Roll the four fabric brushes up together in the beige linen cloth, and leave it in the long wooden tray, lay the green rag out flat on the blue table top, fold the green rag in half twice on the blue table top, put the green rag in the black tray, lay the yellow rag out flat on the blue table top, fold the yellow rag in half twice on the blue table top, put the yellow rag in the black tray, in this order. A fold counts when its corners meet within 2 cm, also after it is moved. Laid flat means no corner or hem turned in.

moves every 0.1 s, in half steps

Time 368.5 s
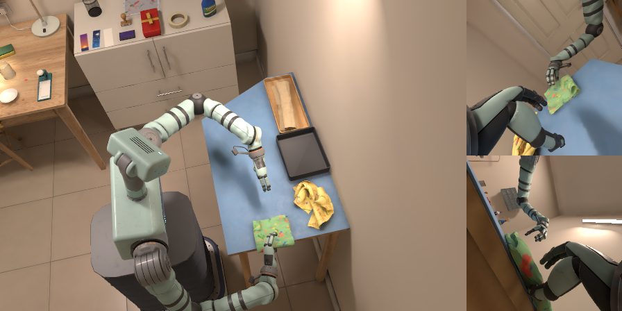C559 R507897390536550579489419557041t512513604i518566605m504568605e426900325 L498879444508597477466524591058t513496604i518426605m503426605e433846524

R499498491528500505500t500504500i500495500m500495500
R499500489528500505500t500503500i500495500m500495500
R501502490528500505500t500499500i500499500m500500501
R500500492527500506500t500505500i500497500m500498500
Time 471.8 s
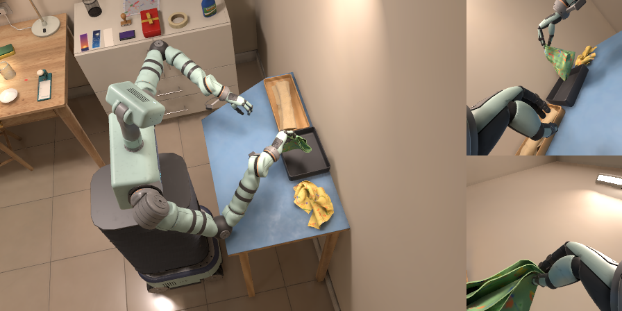C559 R528845476561562549534424555001t513528606i519543606m502541607e455882400 L482871527536593489412538528019t513477605i518444605m503445605e391830588

R513498512500508500500e507492513
R517498520500510500500e513486512
R521498526500514500500e513484519
R525500529500516500500e513482525
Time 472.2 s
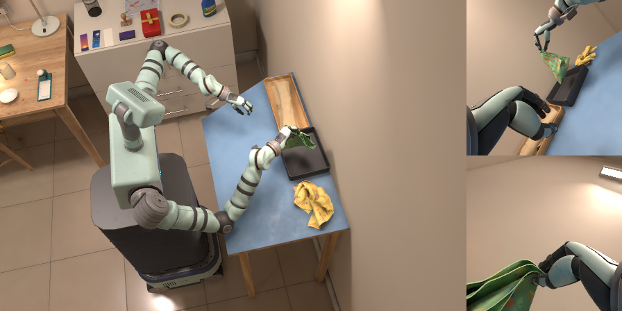C559 R532846480564563544538424552001t513528606i519543606m502541607e457879404 L483871527536593489412538528019t513477605i518444605m503445605e391830588

R526500529501514498500e513482527
R525502529503514499500e510482528
R523504528502514501500e510480528
R525504529500514500500e511478531
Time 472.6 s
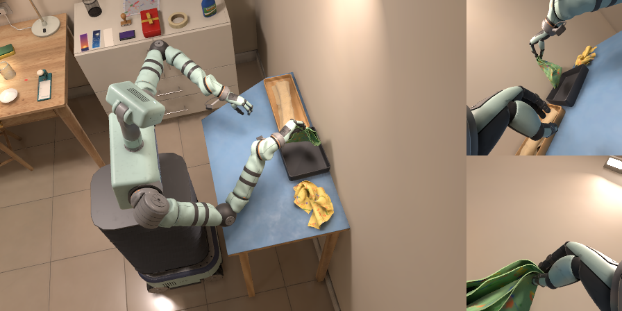C559 R539847488569562536544424547001t513528606i519543606m502541607e460875410 L483871527536593489412538528019t513477605i518444605m503445605e391830588

R526508529500516500500e510478535
R526514529500516500500e508476534
R524518531501514498500e506476533
R520522523501512498500e504482526
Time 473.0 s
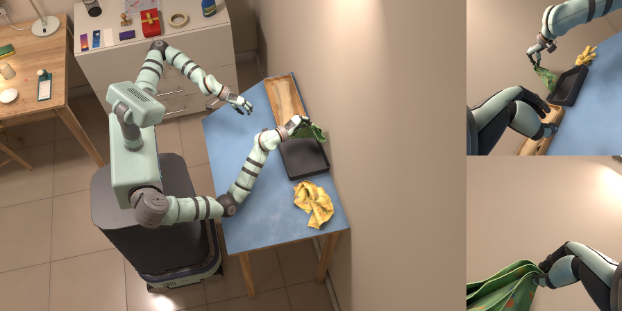C559 R546852495573562528549423541001t513528606i519543606m502541607e461870417 L483871527536593489412538528019t513477605i518444605m503445605e391830588

R512526514500508500500e503488516
R505532506500506500500e501496504
R499536496500506500500e494508498
R494534486
